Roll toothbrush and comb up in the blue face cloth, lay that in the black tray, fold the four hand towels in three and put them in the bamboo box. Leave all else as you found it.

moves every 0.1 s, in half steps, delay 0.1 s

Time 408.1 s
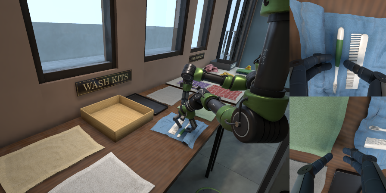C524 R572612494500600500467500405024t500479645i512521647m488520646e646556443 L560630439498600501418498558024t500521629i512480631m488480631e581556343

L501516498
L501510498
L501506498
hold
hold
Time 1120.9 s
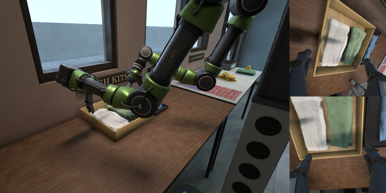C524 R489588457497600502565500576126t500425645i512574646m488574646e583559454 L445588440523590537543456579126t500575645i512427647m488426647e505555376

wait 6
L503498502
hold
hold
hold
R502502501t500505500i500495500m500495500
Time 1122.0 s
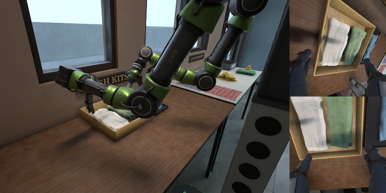C524 R489588458497600502565500576126t500425645i512574646m488574646e583559454 L445588440523590538543456579126t500575645i512427647m488426647e505555375

R501506503t500513500i500487500m500487500
R501510503
R500512504t500512500i500488500m500488500
R500514504t500512500i500488500m500488500
R499518506t500512500i500488500m500488500
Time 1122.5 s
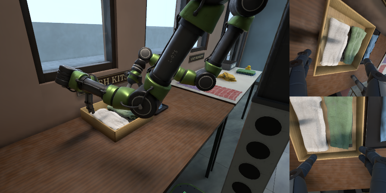C524 R488590458497600502565500576099t500441646i512557647m488558647e583559454 L445588440523590538543456579126t500575645i512427647m488426647e505555375

R499518506t500512500i500488500m500488500
R499518506t500511500i500488500m500488500
R499518506500500500500t500512500i500488500m500488500
R499520506t500512500i500488500m500488500
R499518506t500512500i500488500m500488500
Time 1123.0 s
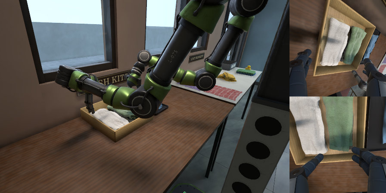C524 R488595460497600502565500576063t500459646i512539647m488540647e583559454 L445588440523590538543456579126t500575645i512427647m488426647e505555375

R499518506498500499500t500512500i500488500m500488500
R499518506t500512500i500488500m500488500
R499518506t500503500i500498500m500498500
R499520506t500513497i500490498m500490498
R499518506t500502500i500499500m500498500
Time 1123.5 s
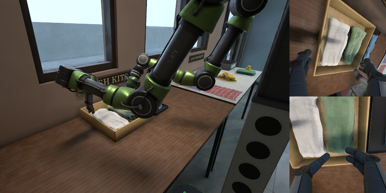C524 R487599461498600501565500576039t500471646i512528647m488528647e582559455 L445588440523590538543456579126t500575645i512427647m488426647e505555375

R499518506t500512497i500490498m500490498
R499518506t500499501i500499501m500499501
R499518506t500508498i500494499m500495499
R499520506t500496501i500502501m500502501
R499520506t500497501
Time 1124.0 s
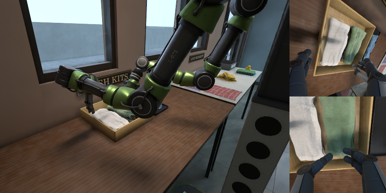C524 R486603462498600501565500576023t500481644i512520646m488521646e582559455 L445588440523590538543456579126t500575645i512427647m488426647e505555375

R499518506500500500500
R499518506
R499516506
R500512504
R501508503
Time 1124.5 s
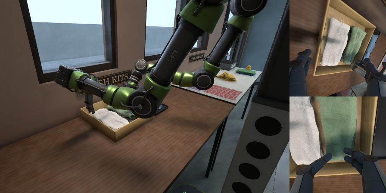C524 R485607464498600501565500576029t500476645i512523646m488523646e581559456 L445588440523590538543456579126t500575645i512427647m488426647e505555375

R501504503500500500500
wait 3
R503498499
hold
R504498500
hold
R504498500
hold
hold
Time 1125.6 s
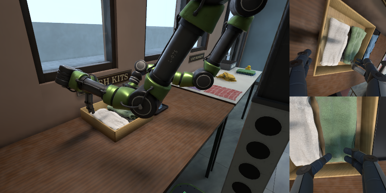C524 R485608464499600501565500576029t500476645i512523646m488523646e581559456 L445588440523590538543456579126t500575645i512427647m488426647e505555375

R503502499
R503506499
R503510499
R503512499
R502512501
R502512501
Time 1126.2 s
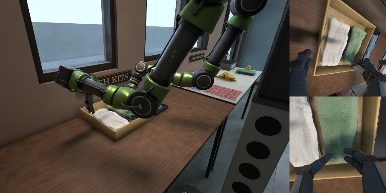C524 R485611464499600501565500576029t500476645i512523646m488523646e581559456 L445588440523590538543456579126t500575645i512427647m488426647e505555375

R502512501
R503514499
R503514499
R503512499
R503512499
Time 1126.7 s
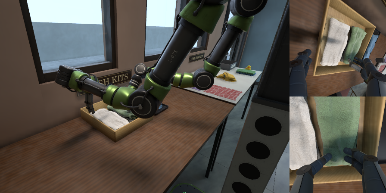C524 R485613464499600501565500576029t500476645i512523646m488523646e581559456 L445588440523590538543456579126t500575645i512427647m488426647e505555375

R503512499
R503514499
R502512501
R502512501
R502512501
